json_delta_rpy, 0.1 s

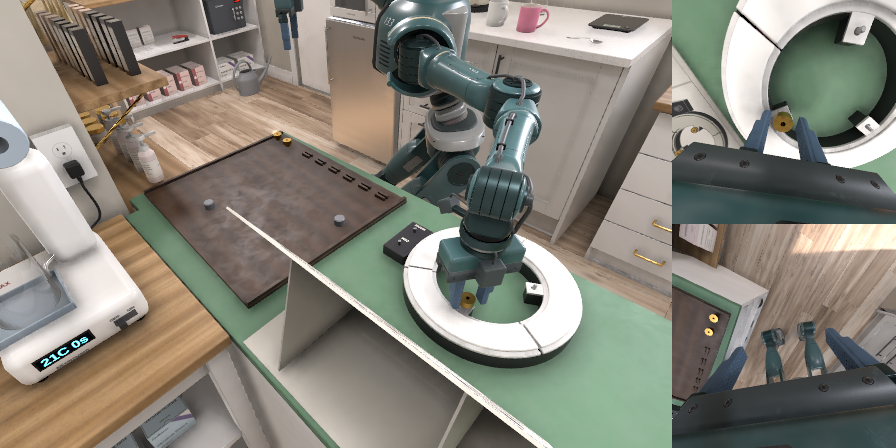R 416 -28 233, 0 0 -100, 0 -100 0, 110. L -15 789 53, 0 1 -100, -96 -26 0, 36. Base. Camera 130 1200 559, 11 -75 -65, -99 -11 -5

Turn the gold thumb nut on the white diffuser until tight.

{"left": {"rotation": {"roll": -0.1, "pitch": -0.2, "yaw": 6.0}}}
